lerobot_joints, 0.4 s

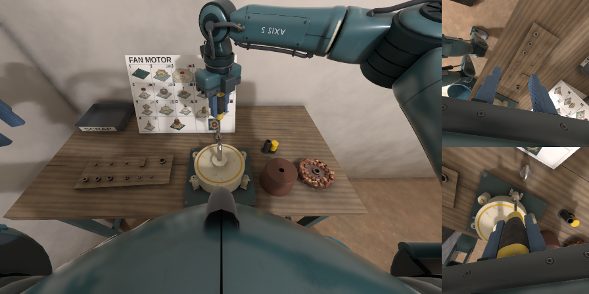R joints 103 10 -96 78 -76 90 -153, 486 6 208, 0 0 -100, 64 -77 0, 29. L joints 132 85 -101 119 -71 115 -33, 311 389 296, 0 0 -100, 94 34 0, 44. Torso joints 388. Base. Head 0 50. Camera 106 0 491, 64 0 -77, 0 -100 0
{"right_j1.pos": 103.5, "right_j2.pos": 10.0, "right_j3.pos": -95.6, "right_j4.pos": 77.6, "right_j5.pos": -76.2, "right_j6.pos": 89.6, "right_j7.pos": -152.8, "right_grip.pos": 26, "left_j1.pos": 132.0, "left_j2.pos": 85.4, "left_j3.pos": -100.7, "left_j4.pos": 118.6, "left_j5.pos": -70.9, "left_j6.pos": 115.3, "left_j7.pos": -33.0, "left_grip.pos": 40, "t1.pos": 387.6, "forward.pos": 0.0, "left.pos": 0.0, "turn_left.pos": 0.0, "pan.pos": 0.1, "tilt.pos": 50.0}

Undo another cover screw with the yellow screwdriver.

{"right_j1.pos": 107.1, "right_j2.pos": 9.5, "right_j3.pos": -95.6, "right_j4.pos": 77.7, "right_j5.pos": -72.1, "right_j6.pos": 91.0, "right_j7.pos": -133.6, "right_grip.pos": 0, "left_j1.pos": 131.9, "left_j2.pos": 85.6, "left_j3.pos": -100.8, "left_j4.pos": 118.8, "left_j5.pos": -71.1, "left_j6.pos": 115.0, "left_j7.pos": -33.0, "left_grip.pos": 40, "t1.pos": 389.4, "forward.pos": 0.0, "left.pos": -0.1, "turn_left.pos": 0.0, "pan.pos": 0.1, "tilt.pos": 50.0}
